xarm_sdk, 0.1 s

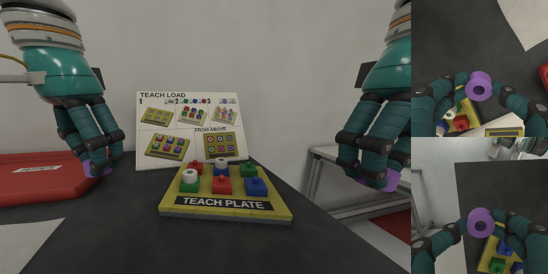R 379 -198 146, 1 2 -100, -32 95 1, 26, tips 0 -22 145, 12 22 146, -12 21 146. L 382 195 141, 9 -5 -99, 34 94 -1, 27, tips 0 23 145, 12 -20 147, -12 -22 147. Base. Head 5 15. Camera 201 8 232, 96 8 -26, 9 -100 0
right.set_servo_cartesian([378.8, -198.0, 145.6, 179.2, 0.8, -161.5])
right.set_gripper_position(177)
right.move_thumb(0.0, -21.9, 144.8)
right.move_index(11.5, 21.8, 146.1)
right.move_middle(-11.5, 21.1, 145.7)
left.set_servo_cartesian([381.6, 195.1, 141.4, -179.2, 5.8, 160.0])
left.set_gripper_position(183)
left.move_thumb(0.0, 23.0, 145.2)
left.move_index(11.5, -20.5, 146.5)
left.move_middle(-11.5, -21.9, 146.5)
base.move(0.0, 0.0, 0.0)
head.move(5.0, 15.0)

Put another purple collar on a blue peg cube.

right.set_servo_cartesian([378.7, -197.7, 145.7, 179.2, 0.8, -161.5])
right.set_gripper_position(79)
right.move_thumb(0.0, -5.4, 138.6)
right.move_index(11.5, 8.9, 142.0)
right.move_middle(-11.5, 8.3, 141.1)
left.set_servo_cartesian([381.5, 195.5, 141.3, -179.2, 5.8, 160.0])
left.set_gripper_position(84)
left.move_thumb(0.0, 5.7, 138.9)
left.move_index(11.5, -7.7, 142.4)
left.move_middle(-11.5, -7.9, 142.3)
base.move(8.5, -12.8, 0.7)
